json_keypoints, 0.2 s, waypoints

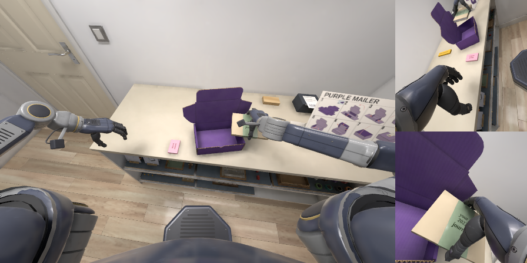R 526 -260 132, 23 -2 -97, 96 -14 23, 96, tips 16 -26 117, 21 110 121, 4 109 123, -12 109 121, -29 105 102. L 411 363 163, 0 0 -100, -50 87 0, 68, tips 15 -5 124, 21 -88 125, 4 -88 125, -12 -89 122, -27 -91 109. Base. Head 0 54. Camera 106 0 653, 59 0 -81, 0 -100 0
{"right": {"points": [498.8, -257.6, 248.6, 469.9, -252.4, 118.6, 581.8, -268.3, 144.8], "thumb": [16.0, -25.9, 116.5], "index": [21.5, 110.1, 121.3], "middle": [4.2, 109.3, 123.0], "ring": [-12.1, 108.8, 120.9], "little": [-28.5, 104.9, 101.9]}, "left": {"points": [411.3, 363.0, 283.5, 389.3, 401.4, 163.6, 433.4, 325.1, 163.4], "thumb": [15.2, -5.0, 124.0], "index": [20.7, -88.4, 125.4], "middle": [3.9, -87.9, 125.0], "ring": [-12.4, -88.6, 121.9], "little": [-27.4, -90.7, 108.6]}, "base": [0.0, 0.0, 0.000], "head": [0.000, 0.941]}

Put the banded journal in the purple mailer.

{"right": {"points": [493.2, -210.3, 249.2, 464.9, -205.3, 119.0, 576.7, -220.6, 145.9], "thumb": [11.9, -10.0, 121.4], "index": [21.2, 88.3, 126.3], "middle": [5.0, 101.3, 123.6], "ring": [-11.3, 97.1, 123.8], "little": [-28.5, 105.0, 102.4]}, "left": {"points": [411.1, 363.5, 283.6, 389.9, 401.9, 163.6, 432.6, 325.1, 163.6], "thumb": [15.2, -5.1, 124.0], "index": [20.6, -88.6, 125.4], "middle": [4.0, -87.9, 125.0], "ring": [-12.4, -88.8, 121.9], "little": [-27.6, -90.9, 108.6]}, "base": [0.1, -0.1, 0.000], "head": [0.001, 0.939]}
